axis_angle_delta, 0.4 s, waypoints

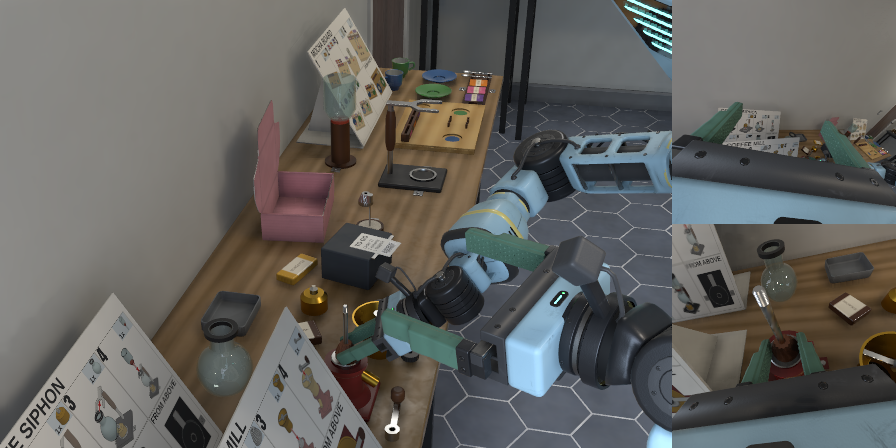R 576 -148 909, 81 7 -58, 10 -100 1, 35. L 380 362 1400, 89 -46 -7, -44 -88 16, 110. Base. Camera 324 950 1792, 21 -84 -50, -97 -23 -2

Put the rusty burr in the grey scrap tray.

right position: 0.0 -0.1 2.0; rotation: 0.84 -0.27 0.47 0.2; gripper: 2.5
left position: 0.0 0.0 0.0; rotation: 0.11 0.21 0.97 0.2
base: 0.0 0.0 0.0
